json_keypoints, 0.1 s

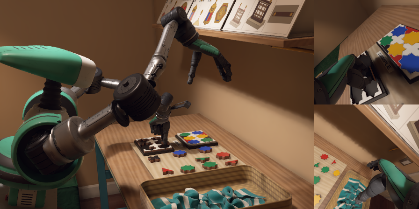R 585 -76 388, 0 0 -100, 100 0 0, 96, tips 15 -12 123, 21 106 124, 4 106 125, -13 107 122, -28 104 102. L 534 403 46, 0 0 -100, 5 -100 0, 5, tips 15 -32 124, 16 -59 125, 7 -45 63, -10 -43 56, -22 -42 50. Base. Camera 148 -1398 636, 19 95 -23, 98 -21 -6
{"right": {"points": [585.4, -76.1, 507.5, 527.1, -76.2, 387.7, 643.1, -76.1, 387.4], "thumb": [14.9, -12.0, 123.1], "index": [21.1, 105.6, 124.2], "middle": [3.9, 106.3, 125.3], "ring": [-12.6, 106.7, 121.6], "little": [-28.2, 104.4, 102.2]}, "left": {"points": [534.1, 403.0, 166.1, 534.7, 390.3, 46.2, 533.4, 415.0, 46.1], "thumb": [15.2, -32.2, 124.0], "index": [15.7, -58.5, 125.3], "middle": [6.8, -45.3, 62.8], "ring": [-10.0, -43.3, 55.8], "little": [-22.0, -41.9, 50.4]}, "base": [0.0, 0.0, 0.000]}

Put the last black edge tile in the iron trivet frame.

{"right": {"points": [585.3, -76.2, 507.6, 527.0, -76.3, 387.7, 643.0, -76.2, 387.4]}, "left": {"points": [534.4, 402.8, 160.8, 534.9, 392.5, 40.8, 533.9, 412.5, 40.7], "thumb": [16.2, -42.9, 121.0], "index": [17.7, -48.0, 121.3], "middle": [6.8, -44.9, 63.1], "ring": [-10.3, -42.7, 56.1], "little": [-21.4, -41.5, 50.7]}, "base": [0.2, 0.0, 0.000]}
